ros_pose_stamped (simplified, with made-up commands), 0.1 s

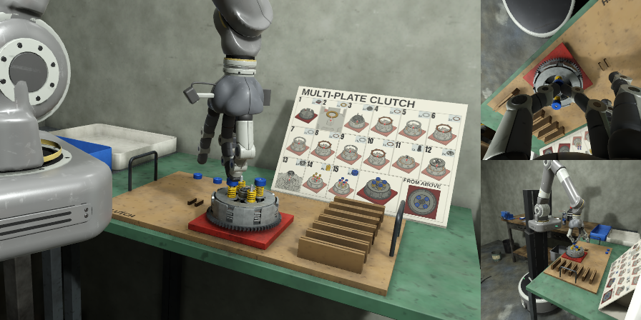R 467 52 134, 0 0 -100, 33 94 0, 0, tips 0 -14 176, 30 96 176, 0 9 178, -30 96 176. Camera -69 -545 360, 66 71 -25, 74 -66 7
pose: {position: {x: 0.4665, y: 0.0522, z: 0.1341}, orientation: {x: 0.166, y: 0.986, z: -0.001, w: 0.002}}
gripper: {position: 0.0000}
thumb: {thumb_x: 0.0000, thumb_y: -0.0137, thumb_z: 0.1757}
index: {index_x: 0.0303, index_y: 0.0960, index_z: 0.1761}
middle: {middle_x: 0.0000, middle_y: 0.0085, middle_z: 0.1783}
ring: {ring_x: -0.0303, ring_y: 0.0960, ring_z: 0.1761}

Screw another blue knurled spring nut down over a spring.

pose: {position: {x: 0.4671, y: 0.0515, z: 0.1330}, orientation: {x: 0.379, y: 0.925, z: -0.001, w: 0.002}}
thumb: {thumb_x: 0.0000, thumb_y: -0.0047, thumb_z: 0.1719}
index: {index_x: 0.0303, index_y: 0.0957, index_z: 0.1762}
middle: {middle_x: 0.0000, middle_y: -0.0061, middle_z: 0.1714}
ring: {ring_x: -0.0303, ring_y: 0.0957, ring_z: 0.1762}
